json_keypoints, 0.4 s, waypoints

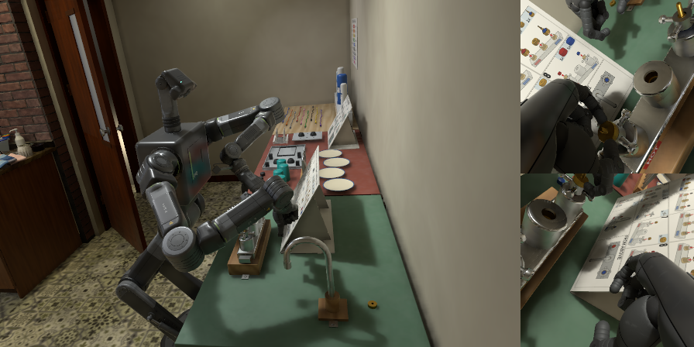R 420 -202 125, 0 0 -100, -2 100 0, 23, tips 16 21 107, 16 73 108, 6 44 74, -10 40 66, -21 39 60. L 291 -35 132, 0 0 -100, -88 47 0, 11, tips 18 -29 106, 18 -65 108, 7 -45 63, -10 -43 56, -22 -42 51. Base. Camera 610 -1231 747, -21 91 -36, 98 19 -11
{"right": {"points": [419.5, -202.1, 245.1, 419.9, -223.1, 125.0, 419.2, -180.4, 125.2], "thumb": [16.4, 20.6, 106.6], "index": [16.5, 72.6, 107.9], "middle": [6.2, 43.9, 74.3], "ring": [-9.8, 40.2, 66.5], "little": [-21.3, 38.9, 59.8]}, "left": {"points": [291.3, -35.9, 252.4, 277.5, -28.1, 132.5, 304.8, -42.5, 132.4], "thumb": [17.9, -29.0, 106.2], "index": [17.6, -65.0, 108.0], "middle": [6.5, -44.8, 62.9], "ring": [-10.5, -42.6, 56.1], "little": [-21.9, -41.8, 51.2]}, "base": [0.0, 0.0, 0.000]}

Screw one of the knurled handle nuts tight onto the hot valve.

{"right": {"points": [419.7, -201.9, 244.6, 420.2, -223.1, 124.6, 419.4, -180.3, 124.7], "thumb": [16.4, 20.0, 106.7], "index": [16.8, 72.5, 107.4], "middle": [6.7, 43.8, 74.0], "ring": [-9.8, 40.2, 66.7], "little": [-21.1, 38.8, 60.0]}, "left": {"points": [289.7, -35.6, 252.4, 271.1, -43.0, 132.5, 307.3, -28.3, 132.4], "thumb": [16.6, -23.4, 107.2], "index": [16.6, -70.5, 108.0], "middle": [6.5, -43.8, 67.9], "ring": [-10.5, -42.6, 59.1], "little": [-20.9, -39.8, 54.2]}, "base": [-0.1, 0.2, 0.000]}
